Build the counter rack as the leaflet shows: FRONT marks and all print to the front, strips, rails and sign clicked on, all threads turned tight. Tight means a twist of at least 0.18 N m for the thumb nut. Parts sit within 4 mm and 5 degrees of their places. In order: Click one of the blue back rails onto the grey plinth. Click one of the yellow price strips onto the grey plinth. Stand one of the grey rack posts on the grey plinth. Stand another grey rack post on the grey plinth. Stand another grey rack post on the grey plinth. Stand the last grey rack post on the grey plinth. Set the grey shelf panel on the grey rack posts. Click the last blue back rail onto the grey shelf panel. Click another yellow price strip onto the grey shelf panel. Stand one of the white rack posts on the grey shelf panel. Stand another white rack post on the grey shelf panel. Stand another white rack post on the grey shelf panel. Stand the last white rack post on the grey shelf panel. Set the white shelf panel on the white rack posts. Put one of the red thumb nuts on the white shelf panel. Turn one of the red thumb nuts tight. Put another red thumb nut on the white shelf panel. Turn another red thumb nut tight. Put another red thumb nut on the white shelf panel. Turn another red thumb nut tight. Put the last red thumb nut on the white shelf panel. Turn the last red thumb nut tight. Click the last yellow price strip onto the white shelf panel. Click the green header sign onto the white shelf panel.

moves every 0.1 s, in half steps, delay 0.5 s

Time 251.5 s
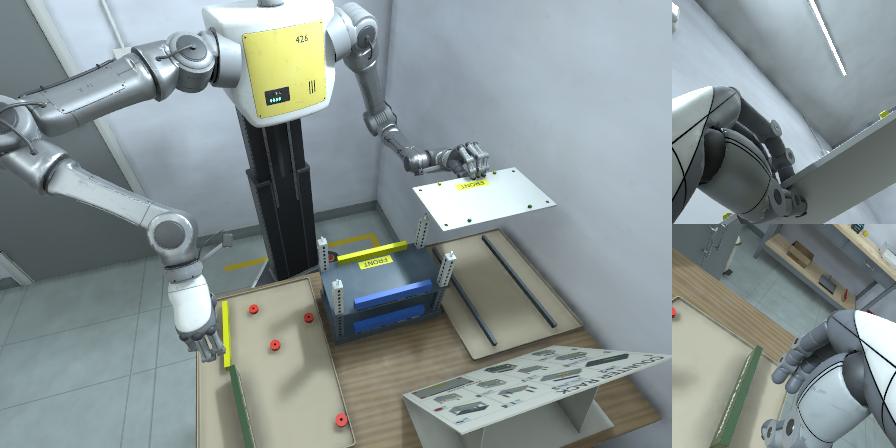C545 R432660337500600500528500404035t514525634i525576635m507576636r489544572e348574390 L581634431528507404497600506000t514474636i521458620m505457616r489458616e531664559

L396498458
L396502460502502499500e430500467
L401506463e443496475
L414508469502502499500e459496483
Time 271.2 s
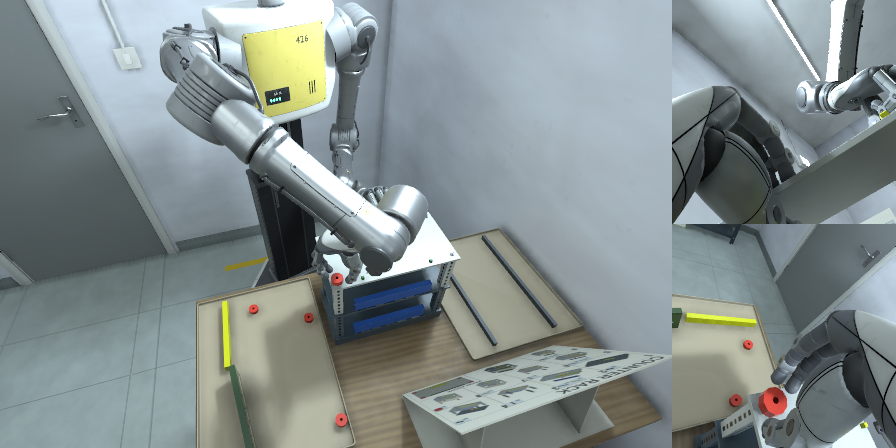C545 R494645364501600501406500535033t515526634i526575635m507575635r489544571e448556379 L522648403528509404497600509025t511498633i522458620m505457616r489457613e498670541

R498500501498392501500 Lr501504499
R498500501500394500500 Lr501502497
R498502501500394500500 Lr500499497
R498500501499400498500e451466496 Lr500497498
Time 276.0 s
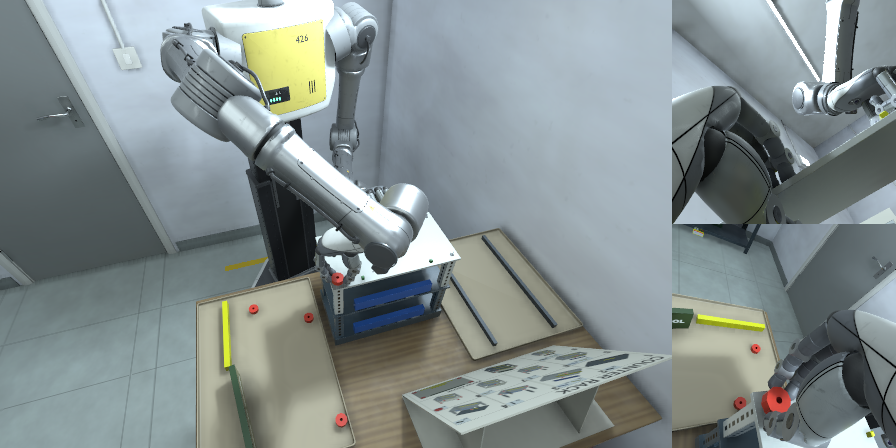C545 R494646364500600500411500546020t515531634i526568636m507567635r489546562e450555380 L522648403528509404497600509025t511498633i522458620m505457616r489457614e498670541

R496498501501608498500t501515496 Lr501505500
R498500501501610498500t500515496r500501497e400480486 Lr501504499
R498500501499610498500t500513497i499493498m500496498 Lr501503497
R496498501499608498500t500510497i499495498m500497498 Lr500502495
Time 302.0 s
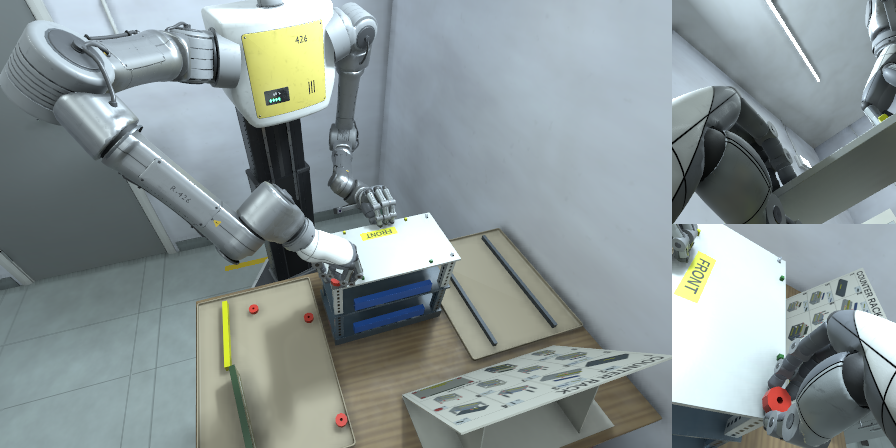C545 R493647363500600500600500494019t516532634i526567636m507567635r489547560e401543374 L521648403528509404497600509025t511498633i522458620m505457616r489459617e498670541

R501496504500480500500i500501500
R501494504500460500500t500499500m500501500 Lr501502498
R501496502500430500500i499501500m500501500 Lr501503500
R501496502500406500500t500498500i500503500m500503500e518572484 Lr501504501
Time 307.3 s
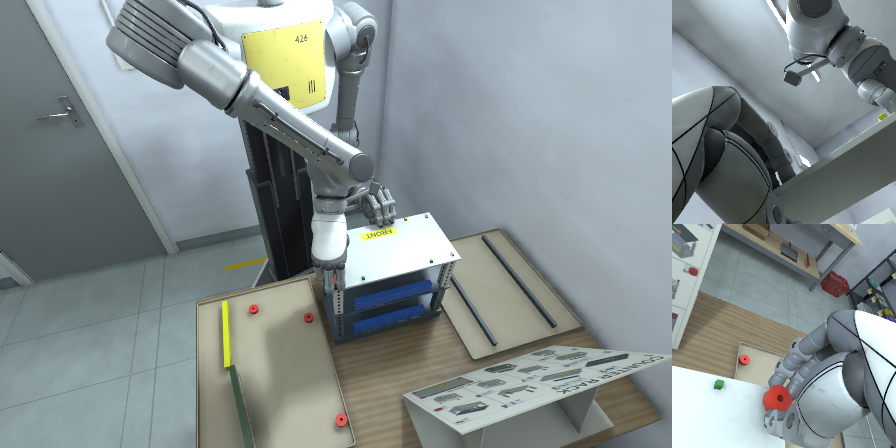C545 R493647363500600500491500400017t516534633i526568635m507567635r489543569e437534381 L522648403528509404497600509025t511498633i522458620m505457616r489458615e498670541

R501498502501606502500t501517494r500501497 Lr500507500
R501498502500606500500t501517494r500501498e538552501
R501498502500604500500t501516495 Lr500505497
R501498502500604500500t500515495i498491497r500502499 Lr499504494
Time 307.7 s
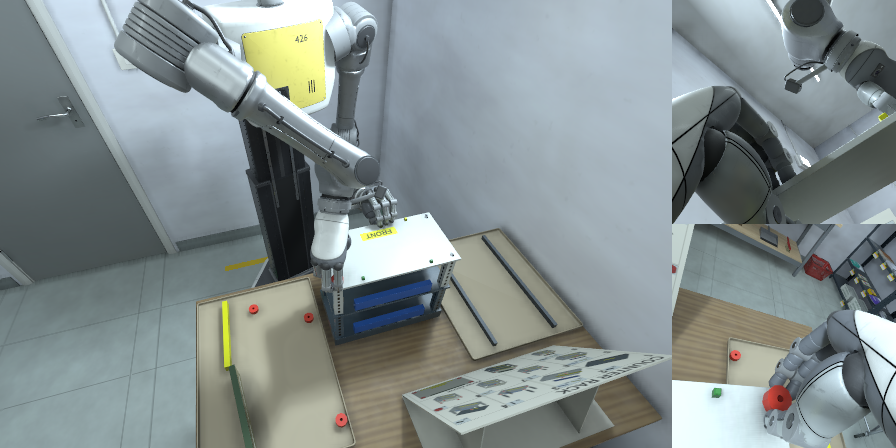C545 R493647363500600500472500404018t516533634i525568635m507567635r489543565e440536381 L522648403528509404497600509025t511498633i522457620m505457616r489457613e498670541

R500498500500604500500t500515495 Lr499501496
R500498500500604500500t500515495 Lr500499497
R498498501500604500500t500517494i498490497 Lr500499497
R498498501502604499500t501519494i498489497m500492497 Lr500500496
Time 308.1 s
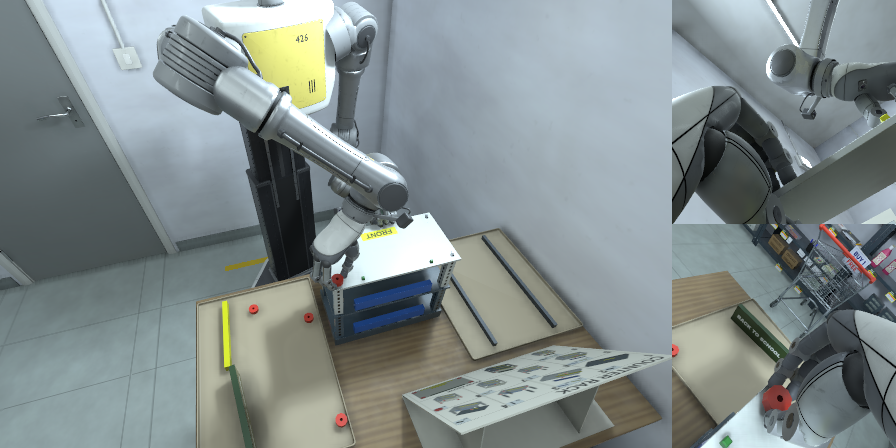C545 R493647364500600500414500449018t516534634i526568635m506567635r489545561e448546381 L522648403528509404497600509025t511498633i522458620m505457616r489460617e498670541

R498498501501604498500t501519494e463540480
R498498501499604498500t501520494 Lr501503499
R496498501500602500500t500519494 Lr501504501
R496498501499602498500t500517494m500493497 Lr501506500
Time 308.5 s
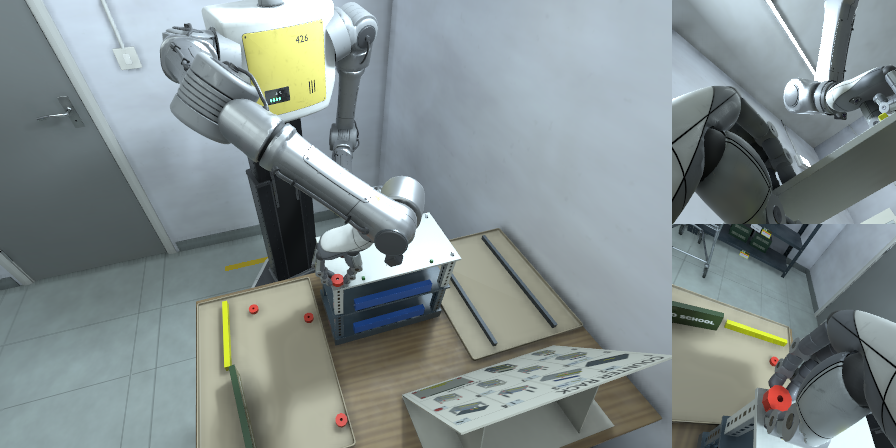C545 R494647363500600500403500522018t516533634i526568635m506567635r489547560e449557379 L522648403528509404497600509025t511498633i522458620m505457616r489458615e498670541

R498498501499604498500t500515495i499490497 Lr501507500
R499498502499606498500t499514496i499491497m500494498e403492481 Lr500507499
R499498502499606498500t499514496m500495498 Lr500506498
R497498503499604498500t499513496i499492498 Lr499504495
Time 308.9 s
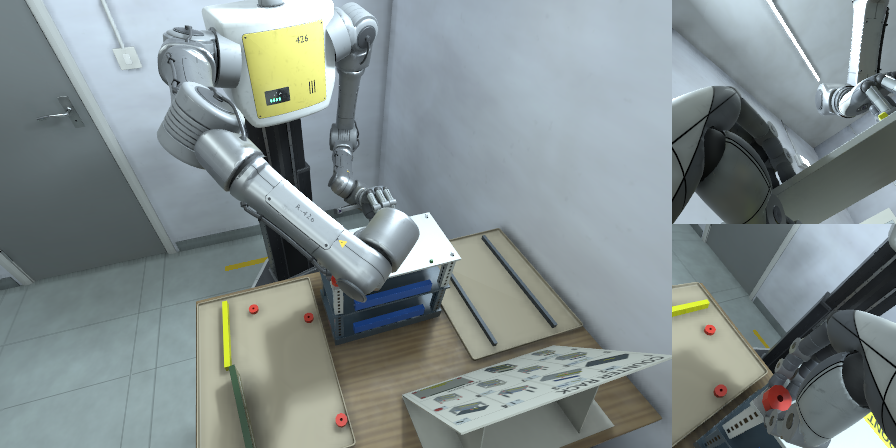C545 R494647363500600500445500584018t516534634i526568636m506567635r489547560e441565375 L522648403528509404497600509025t511498633i522457620m505456616r489457613e498670541

R497498503499604496500t499513496i499493498 Lr499501496
R499498502499604496500t499513496e414464505 Lr500498497
R499498502499604496500t499513496 Lr500498498
R499498504498604499500t499513496 Lr500499497
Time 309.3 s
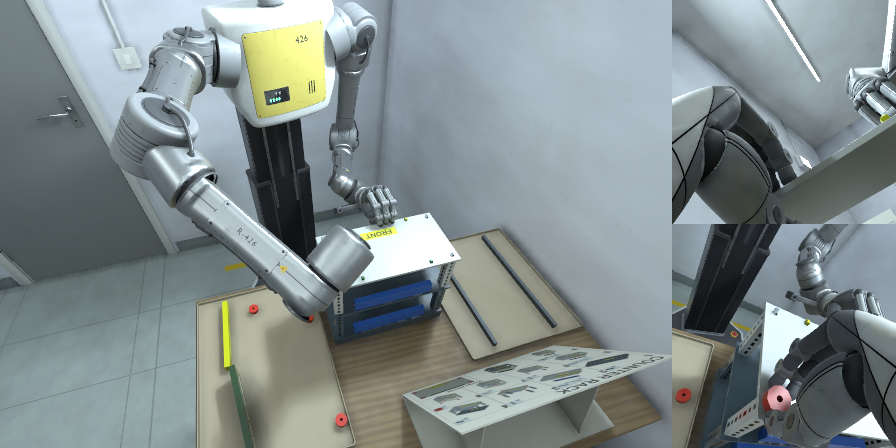C545 R494647363499600500517500599018t516533634i526568636m507566635r489547560e423565371 L522647404528509404498600509025t511498633i522458620m505457616r489460617e498670541

R500498506498602499500t499514496 Lr500500497
R500498506498570499500t499514496i498492498 Lr500501500
R500498506498530499500t500515496 Lr500502502
R499498504498506499500t500515496 Lr501505501
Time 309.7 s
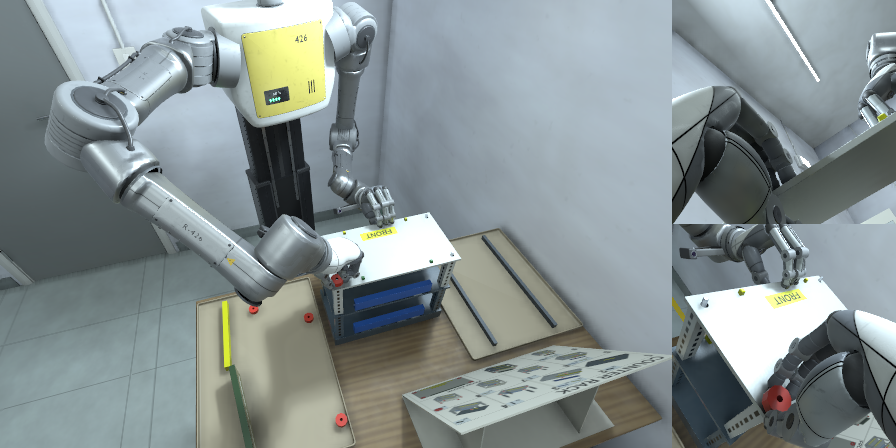C545 R493647363499600500580501560018t516533634i526568636m507567635r489547560e404559370 L521648403528509404498600509025t511498633i522458620m505457616r489458615e498670541

Rt499510497i499494498m500497499 Lr501506500
Rt499509497i499495498 Lr501506500
R501498504t499508498m500498499 Lr501506498
Rt499505499i499496499 Lr500505495
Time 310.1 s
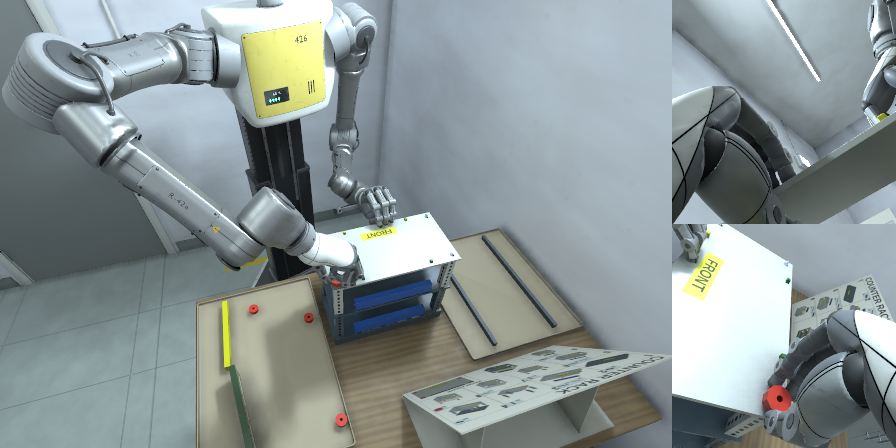C545 R493647363500600501600500497018t516533634i526568636m507567635r489547560e401545373 L521648403528509404497600509025t511498633i522457620m505456616r489457613e498670541

R501496504500498500500t500501500i500499500m500499500 Lr500502495
R501494504500490500500t500500499i500500501m500501500 Lr500500496
R501494502500474500500t500500499i500501500 Lr499499497
R501494504500452500500t500499500m500501500 Lr499500496
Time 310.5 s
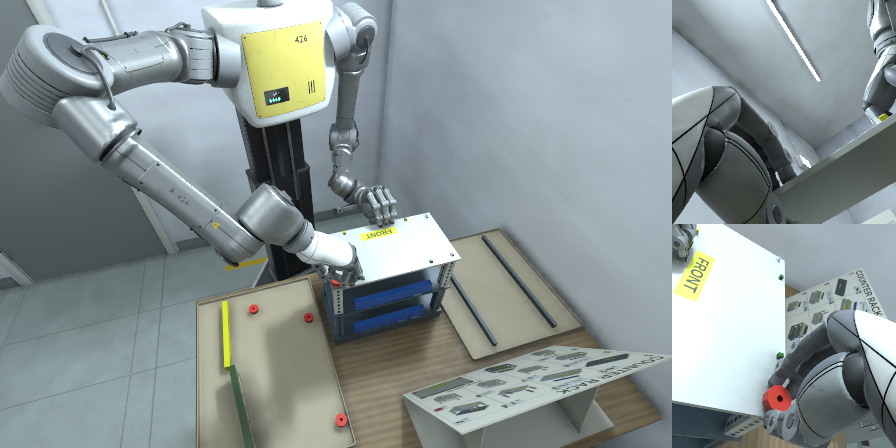C545 R493647363500600500600500494019t516533634i526568636m507567635r489547560e401544373 L521648403528509404497600509025t511498633i522458620m505457616r489459618e498670541

R501496504500424500500i500501499m500501500 Lr500501496
R501496502500404500500t499496501i500504500m500504500 Lr500503498
R502496501500394500500t499495500i500506500m500507500r500498504 Lr501504500
R503496503500392500500i500504500m500507500r500497507 Lr501505501
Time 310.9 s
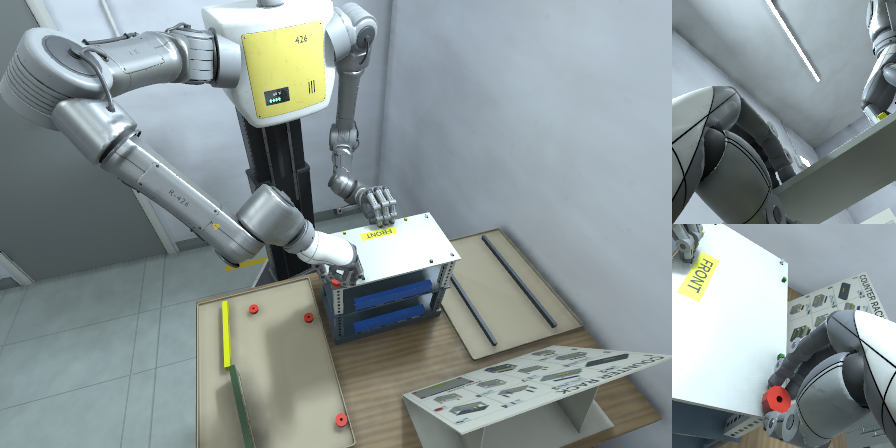C545 R493647363500600500600500499021t515532634i526570636m507568635r489547560e400545373 L522648403528509404497600509025t511498633i522458620m505457616r489458615e498670541

R504498505501392502500t500498500m500503500r500497507 Lr501506500
R504500505501392502500r500499506 Lr501505500
R504502505499390502500i499500500r500500504e620518512
R505502503499392502500r500500503 Lr500504497
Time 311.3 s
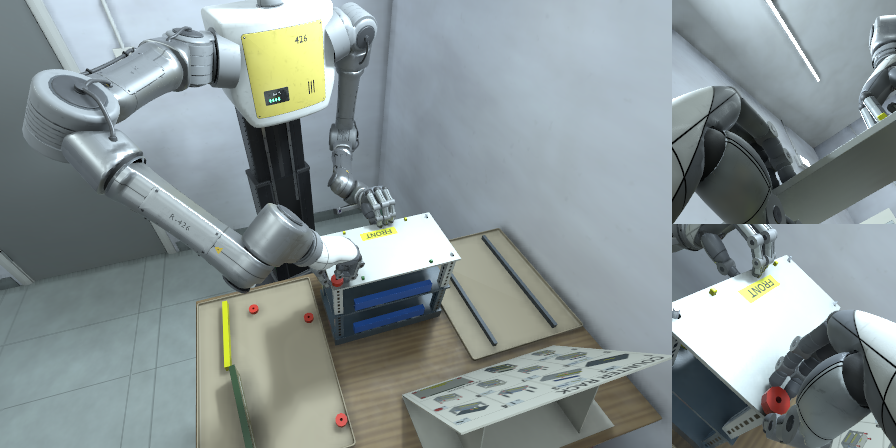C545 R493646363500600500584500554027t515529634i526572636m507571635r489547560e399557371 L521648403528509404497600509025t511498633i522457620m505457616r489458613e498670541

R505500503499392502500 Lr500503495
R502500506499392502500 Lr500501496
R502498506497392503500 Lr499500496
R501498504497404503500 Lr499501496
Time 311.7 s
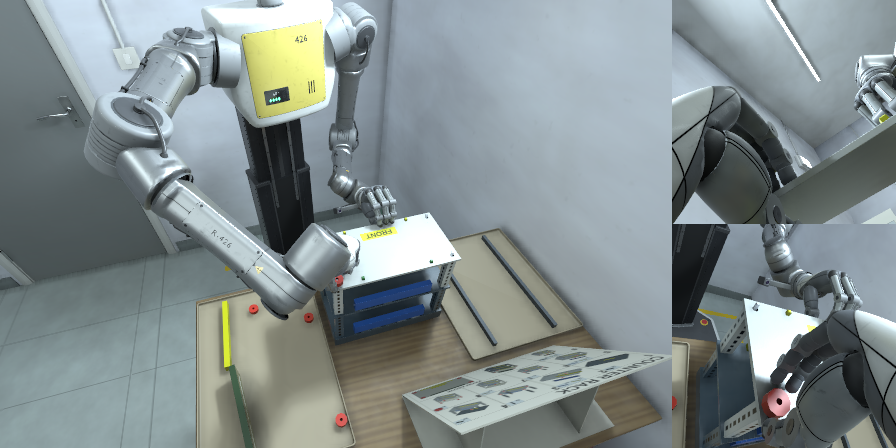C545 R493646363502600500521499598034t515526634i526575636m507576635r489543569e417565370 L522648404528509404498600509025t511498633i522458620m505457616r489459617e498670541

R501496504497442503500 Lr499502496
Lr500503498
R498498501 Lr500504499
Lr501505501
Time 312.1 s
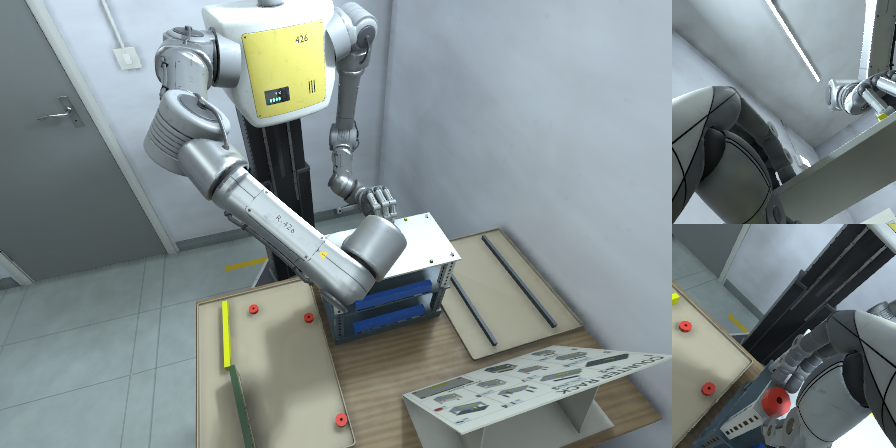C545 R494647363502600502446500584033t515526634i525575636m507576635r489543571e437566374 L522648403528509404497600509025t511498633i522458620m505457616r489458615e498670541

Rt500502500i500497500m500498500 Lr501505501
Rt501505500i500494500m500495500 Lr501505501
Lr501504498
Rt501504500i500494500m500495500 Lr501503495
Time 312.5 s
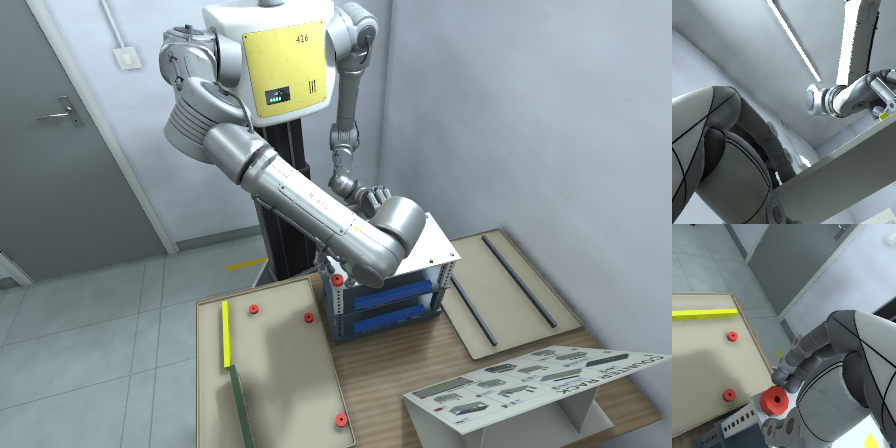C545 R494647364500600501420500560033t515526634i525575636m507576635r489543571e445563377 L522648403528509404497600509025t511498633i522457620m505457616r488458613e498670541

Rt501504500i500494500m500495500 Lr500501496
Ri500499499m500495500 Lr500500496
Rt500499500i500500499m500495500 Lr500501496
Rt500501500i500497499m500499500 Lr500502495
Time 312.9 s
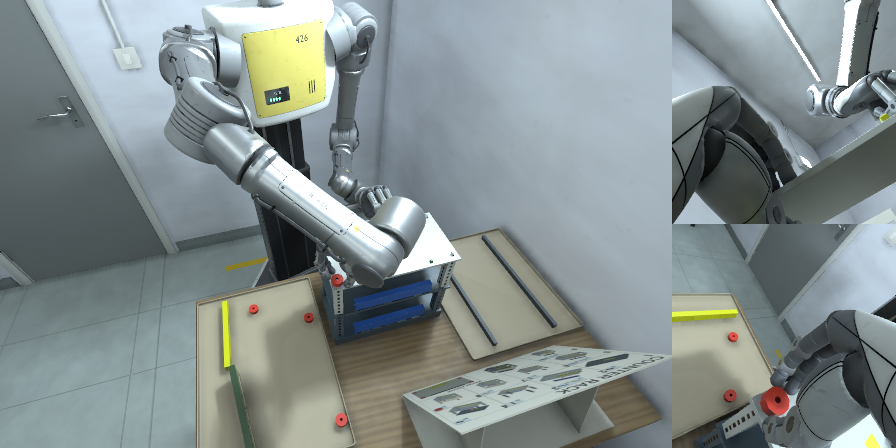C545 R494647363500600500420500560027t515529634i525571636m507572635r489543571e445563377 L522648404528509404497600509025t511498633i522458620m505457616r489459618e498670541

Rt501514496i499489498m499494497r500500498 Lr500504496
Rt503524492i498485496m499490495r500500497 Lr499505497
Rt502525492m499490495r500500497 Lr499506499
Rt502524492i498486495r500500497 Lr500506500
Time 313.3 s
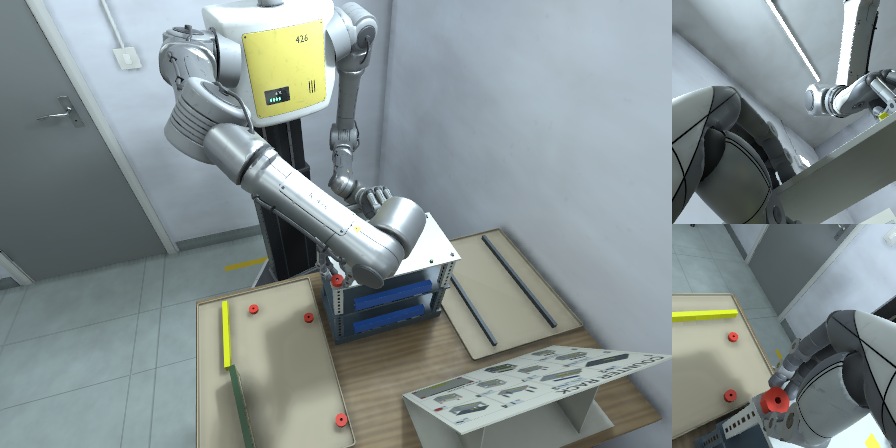C545 R494647363500600500420500561021t515532634i526569636m507567636r489543571e445563377 L522648403528509404497600509025t511498633i522458620m505457616r489457615e498670541

Rt502523492r500500497 Lr501506500
Rt502523492i497485495r500500497 Lr501504500
Rt502524491r500501497 Lr501503498
Rt502524491r500501497 Lr501502496
R501498502500496500500t502524491r500501497 Lr500501496
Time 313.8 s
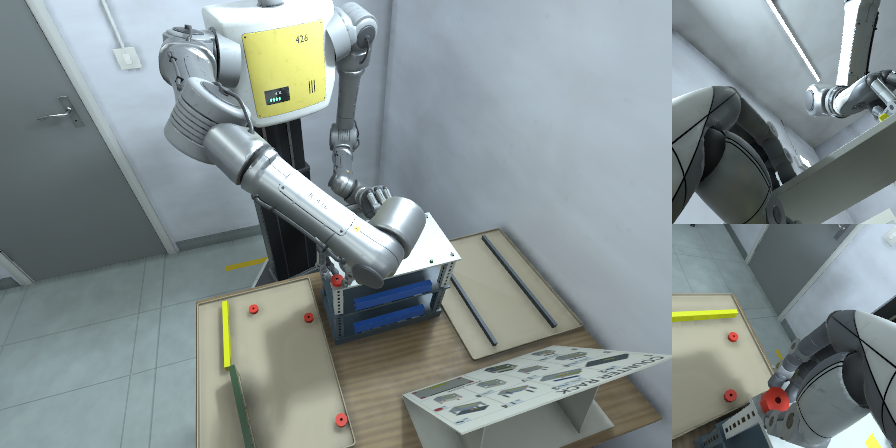C545 R494647363500600500420500561017t516533634i526568636m506565635r489543568e445563377 L522648403528509404497600509025t511498633i522458620m505457616r488459614e498670541

R503498503500488500500t502523492r500501497e512494507 Lr500500496
R506498505500480500500t502523492 Lr500501496
R506498505499476498500t502523492i498484495r500501499 Lr500502496
R506498505499474498500t502527490i497482494m500490496r500501499 Lr500503497
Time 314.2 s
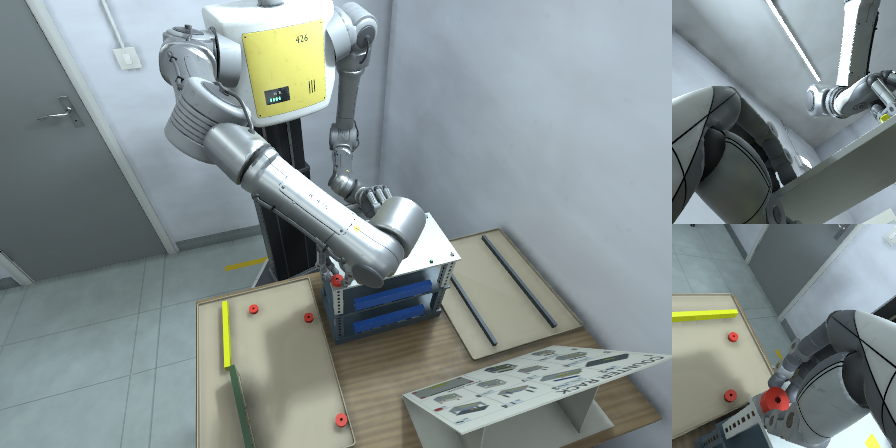C545 R494647363500600500420500561017t516534634i526568636m506565634r489544565e445563377 L522648404528509404497600509025t511498633i522458620m505457616r489459617e498670541

R506498505500474500500t502530488i497480493m500488495 Lr500504498
R506500507500472500500t503532486i496479492m500487494 Lr500505500
R504500507500462500500t503531487 Lr499506500
R504500505500460500500t502531487 Lr500506500
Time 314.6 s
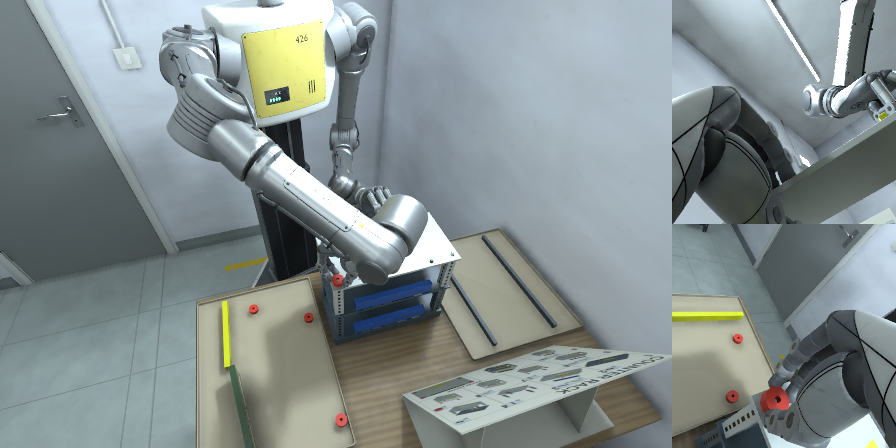C545 R494647363500600500416499554017t516534634i526568636m506565634r489545561e447562378 L522648403528509404497600509025t511498633i522458620m505457616r489457614e498670541

R503504503500474500500t502531487
R503508503499492498500t502531487 Lr501504497
R503508503499508498500t502531487 Lr501503495
R505508503500522500500t502531487 Lr501501496
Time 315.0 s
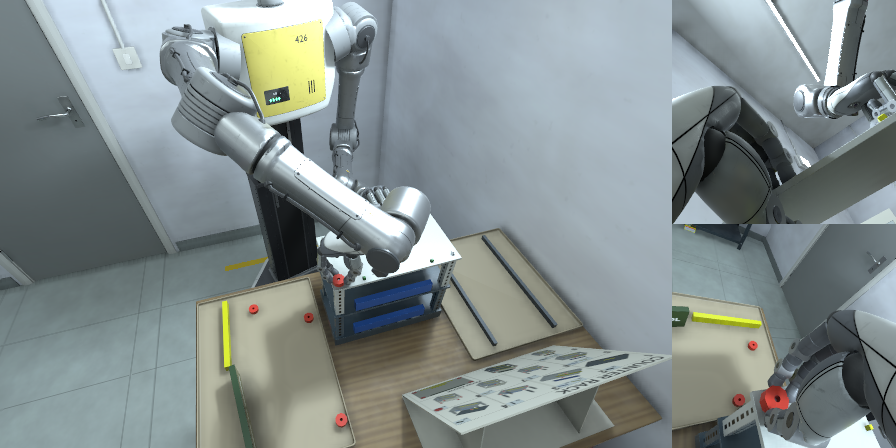C545 R495647364500600501407500538016t516535634i526569636m507565635r489546560e449560379 L522648403528509404497600509025t511498633i522457620m505457616r489458614e498670541

R505506503500542500500t502531487 Lr500500496
R505506503499558498500t502531487 Lr500500496
R502506501499566498500t502531487 Lr500502496
R502506501501568498500t502531487 Lr500503497
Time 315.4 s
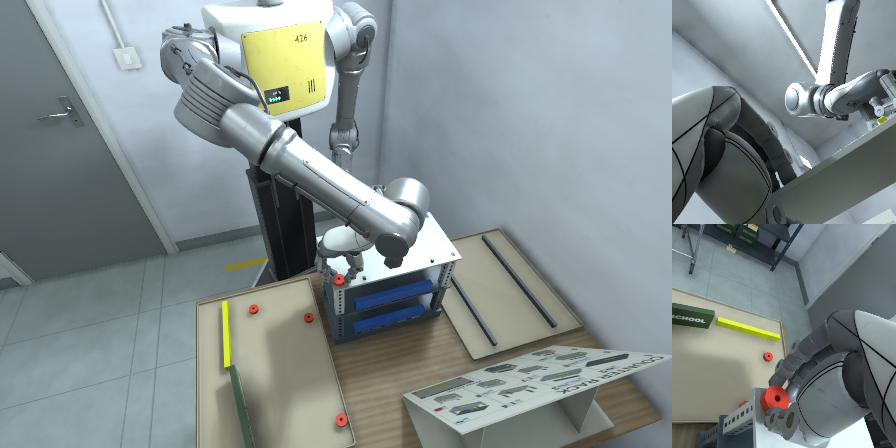C545 R495647364500600500402499520016t516535634i525569636m507565634r489546560e450558380 L522647404528509404498600509025t511498633i522458620m505457616r489460617e498670541

R503506503501568498500t502531487e473526487 Lr500504499
R503506503499568498500t502531487 Lr500506500
R503506503500568500500t502531487 Lr499506500
R503506503500560500500t502531487 Lr500506500
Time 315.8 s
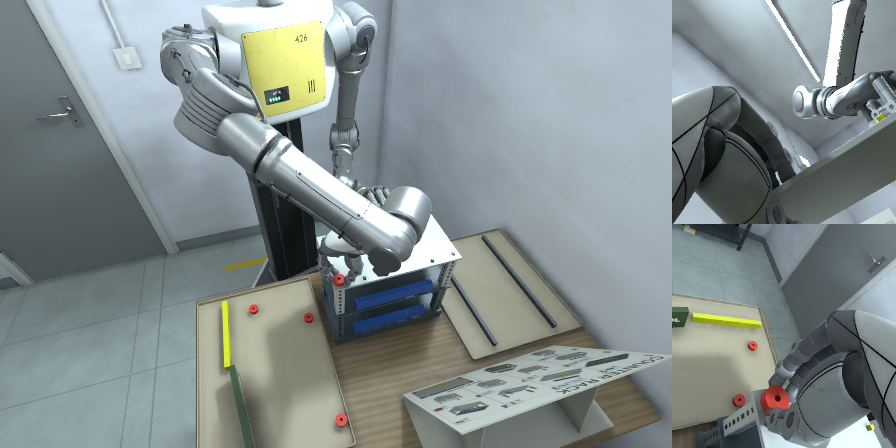C545 R495647364499600500411499545016t516535634i525569636m507565635r489546560e449562379 L522648403528509404497600509025t511498633i522457620m505456616r489457614e498670541

R503506503501536498500t502531487
Rt502531487 Lr501504497
Rt501531487 Lr501502495
Rt501531487 Lr500500497
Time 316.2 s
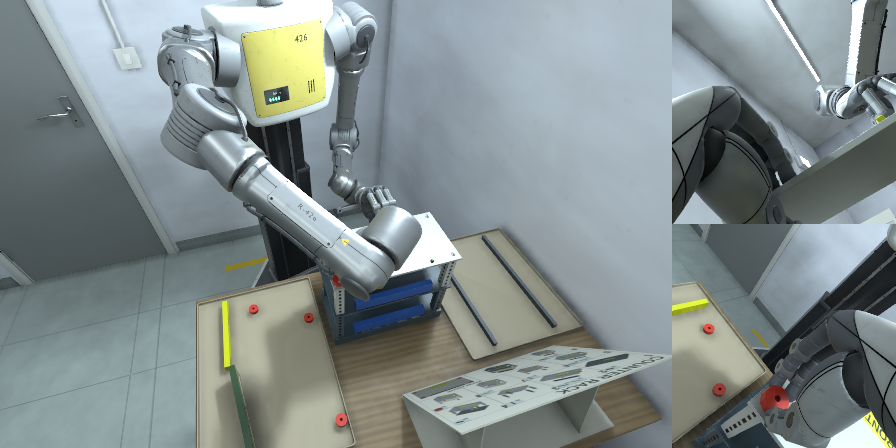C545 R495647364500600500442500582016t516535634i525568636m507565634r489546560e443566376 L521648403528509404497600509025t511498633i522458620m505457616r489458614e498670541

R501506504500506500500t501531487 Lr500499497
R494504502500518500500t501531487m499488495 Lr500500496
R490504501500538500500t501531487 Lr500501496
R492504500500562500500t501531487 Lr500503497
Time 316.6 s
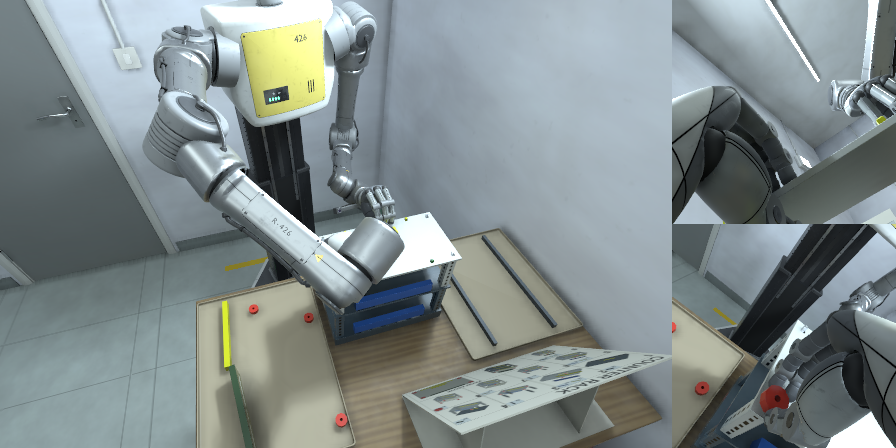C545 R495647363500600500466500594016t516534634i525568636m507565634r489546560e437567374 L521648403528509404498600509025t511498633i522458620m505457616r489460617e498670541

R494504500500570500500t501531487 Lr500504499
R494504502500546500500t501531487 Lr500506500
Rt501531487 Lr499507499
R499504502t501531487 Lr500507499
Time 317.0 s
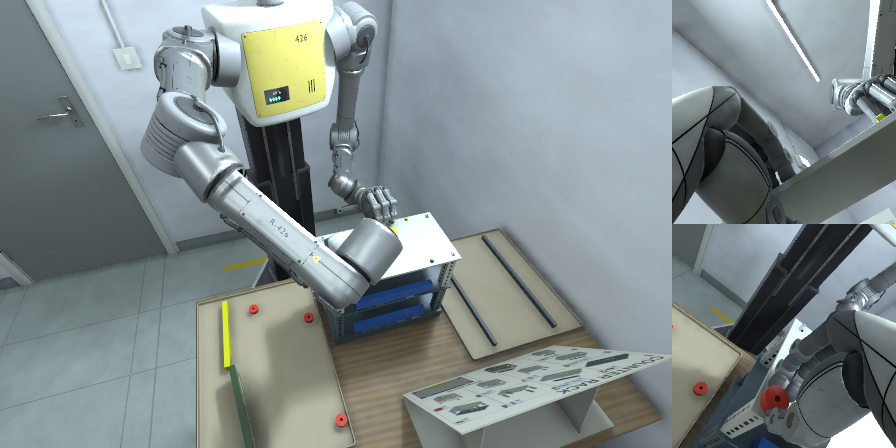C545 R495647363500600500471500596016t516534634i525568636m507565634r489546560e435567373 L522648403528509404497600509025t511498633i522457620m505456616r489457614e498670541

Rt501532487
Rt501532487 Lr501505497
Rt501532487 Lr501504494
R499504502500510500500t501532487 Lr501501496
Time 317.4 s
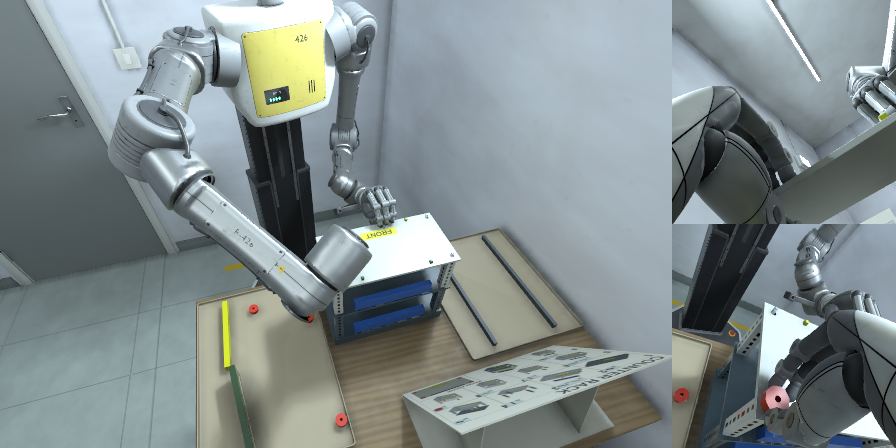C545 R494647363500600500510500600016t516534634i525568636m507565635r489546560e424567371 L522648403528509404497600509025t511498633i522457620m505457616r489458615e498670541

R499504502500524500500t501532487e480498497 Lr500500496
R496504501500546500500t501532487 Lr500500496
R494504502500566500500t501532487 Lr500502496
R494504502500558500500t500532487 Lr500503497
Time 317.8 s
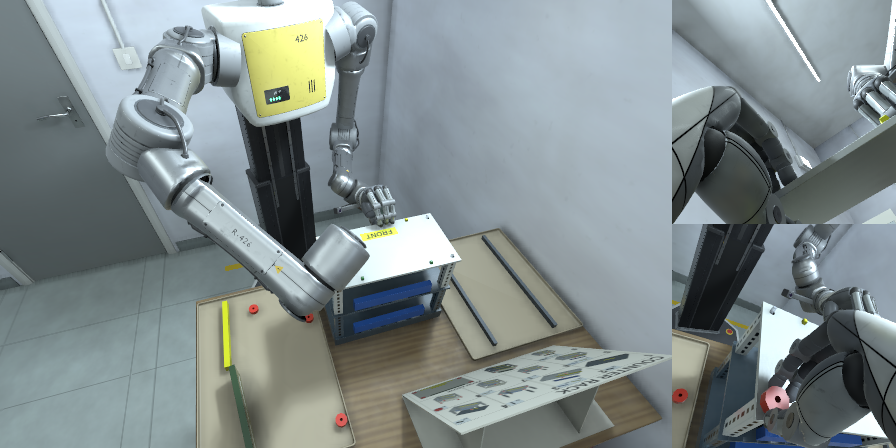C545 R494647363500600500511500599016t516534634i525568636m507565635r489546560e424567371 L522647404528509404498600509025t511498633i522458620m505457616r489460617e498670541

R496504501502530499500t500532487 Lr500504499
R499504502502510499500t500532487 Lr500505500
Rt500532487 Lr499506500
Rt500532487 Lr500506500
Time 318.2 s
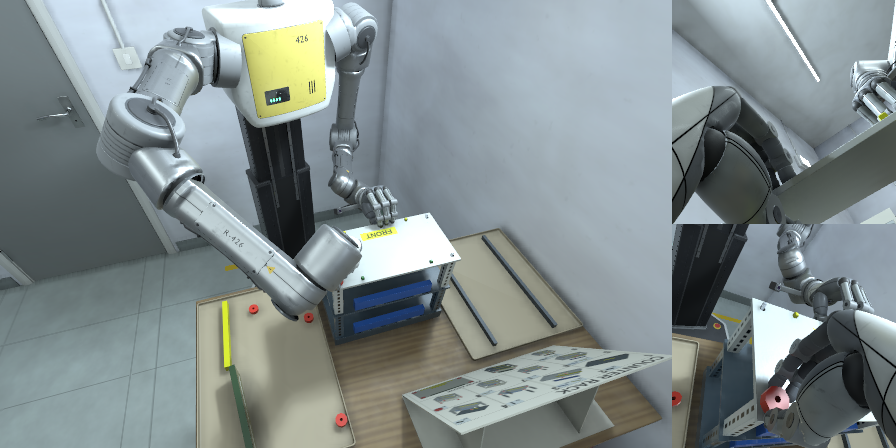C545 R494647363500600500527500596016t516534634i525568636m507565635r489546560e419565370 L522648403528509404497600509025t511498633i522458620m505457616r489457614e498671541

Rt500532487
Rt500532487 Lr501505497
R499504502500504500500t500532487 Lr501504495
R499504502500510500500t500532487 Lr501501496
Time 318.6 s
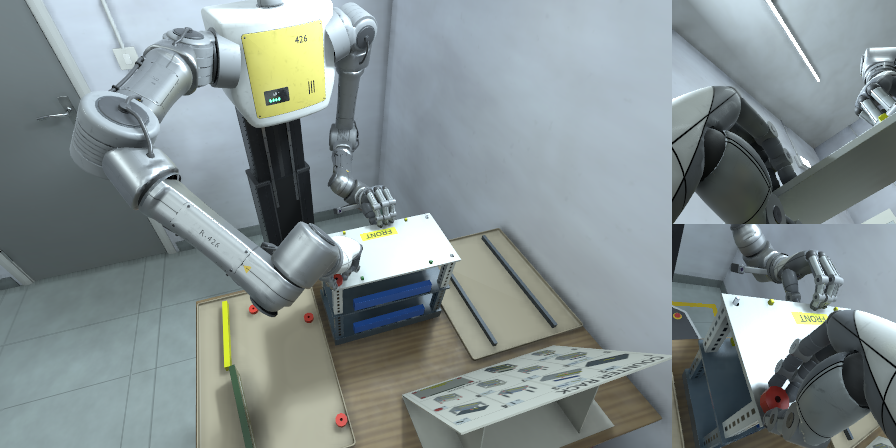C545 R494647363501600500550500587016t516534634i526567636m507565635r489546560e412565370 L522648403528509404497600509025t511498633i522458620m505457616r489458614e498671541

R497504503500520500500t500532487 Lr500500497
R497504503501532502500t500532487 Lr500500496
R497504503501540502500t500532487i497481493 Lr500501496
R495504504500530500500t500532487 Lr500502496
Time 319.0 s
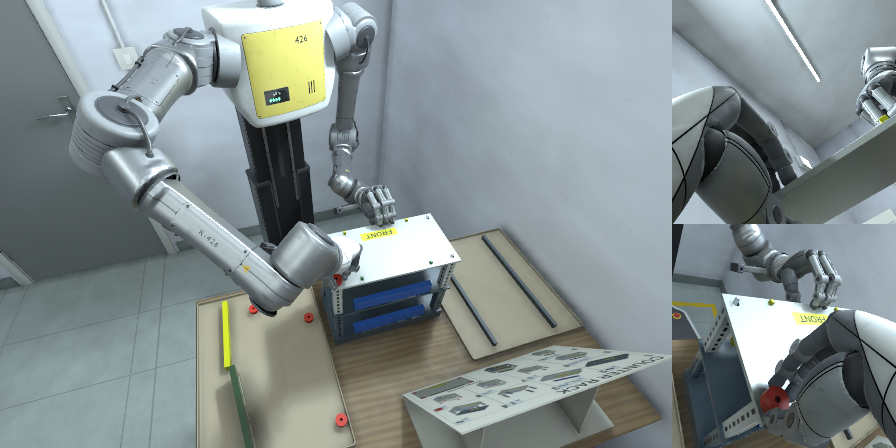C545 R493647363501600500550499587016t516534634i525567636m507565635r489546560e412565370 L522647404528509404498600509025t511498633i522458620m505457616r489459617e498670541

Rt500532487 Lr500504498
R497504503t500532487 Lr500505500
Rt500532487 Lr499507500
Rt500532487
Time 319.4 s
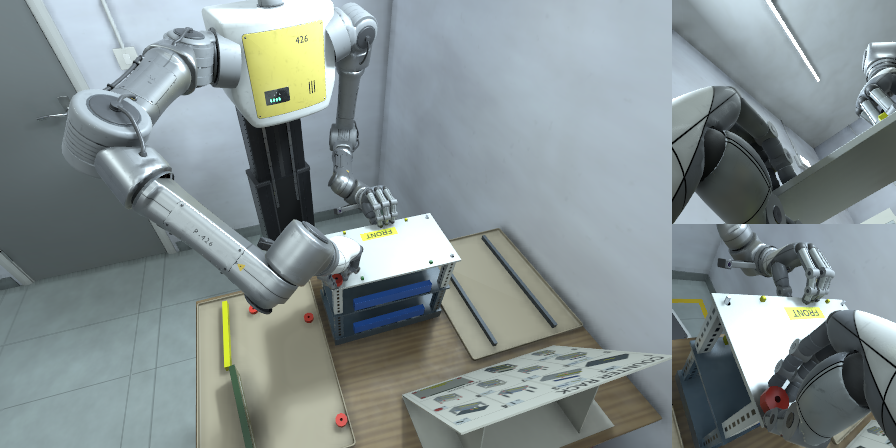C545 R494647363500600500560500580016t516534634i526567636m507565635r489546560e408564370 L522648403528509404497600509025t511498633i522458620m505457616r489457615e498671541

Rt500532487 Lr500506499
R499504502500506500500t500532487 Lr501505497
R497504505501514502500t500532487 Lr500504495
R497504505501526502500t500532487 Lr501503495
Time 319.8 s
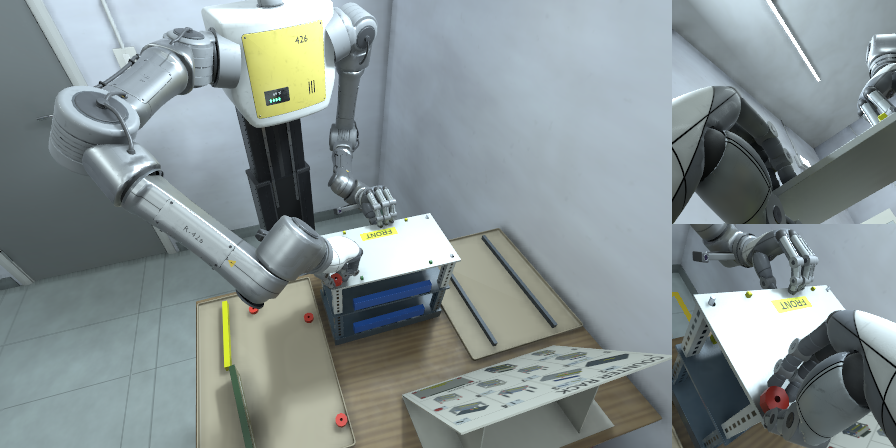C545 R493647363501600500569500572016t516534634i526567636m507565635r489546560e405563370 L522648403528509404497600509025t511498633i522457620m505457616r489458614e498671541

R495504506500538500500t500532487 Lr501501496
R495504504500538500500t500532487 Lr501501496
Rt500532487 Lr500502495
Rt500532487
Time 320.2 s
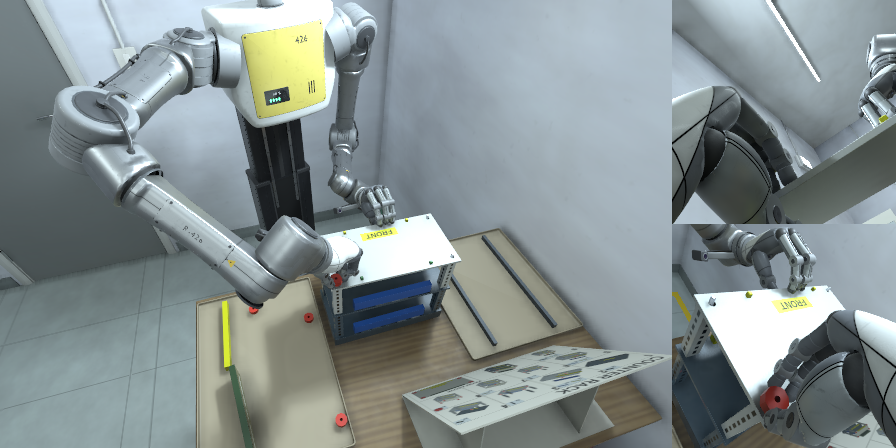C545 R493647363501600500570500571016t516534634i526567636m507565635r489546560e405563370 L522647404528509404498600509025t511498633i522458620m505457616r489459617e498670541

R497504505500504500500t499531487 Lr500504497
Rt499531487 Lr500505499
Rt499531487i496480493 Lr500507500
Rt499531486i496480492 Lr499508499
